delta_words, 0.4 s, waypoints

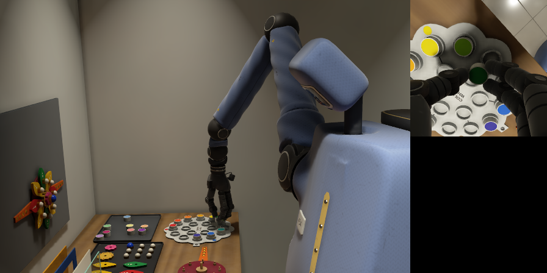R 31 647 1756, -1 100 2, 60 2 -80, 20, tips 0 -25 176, 15 18 178, -15 18 177. Base. Camera 707, -1 18 98, 100 4 0

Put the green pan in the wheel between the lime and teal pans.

R right 21 down 7 near 7 tipnear 1 ccw 1 tipright 1 close 15t500506497i500496498m500495498 B500500500
